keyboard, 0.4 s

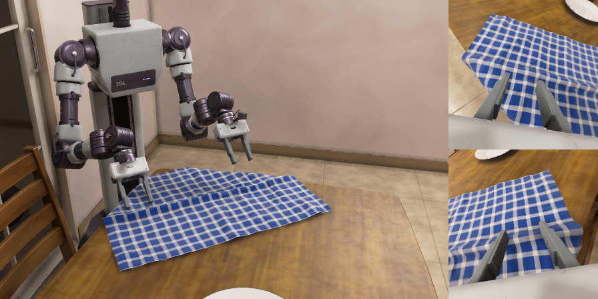R -251 769 1186, 35 62 -70, -90 1 -44, 61. L 61 735 1397, 33 66 -68, -90 -1 -44, 50. Camera 813, 0 44 90, 100 0 0

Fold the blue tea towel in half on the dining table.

L> a2 f17 s2 i6 q2 j3
